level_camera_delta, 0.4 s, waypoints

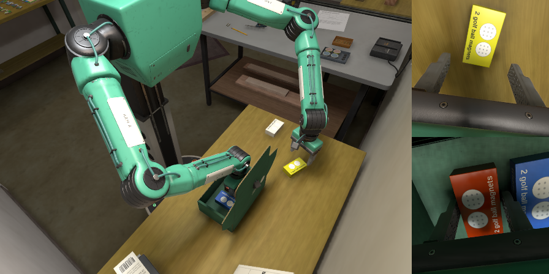R 53 961 539, 0 100 -1, -61 -1 -79, 56. L 323 897 648, -1 100 -1, -56 0 83, 78. Base. Camera 1843, -6 76 65, 100 8 0

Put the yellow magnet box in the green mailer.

R500450500500500500504 L500500499500500500500 B500499500
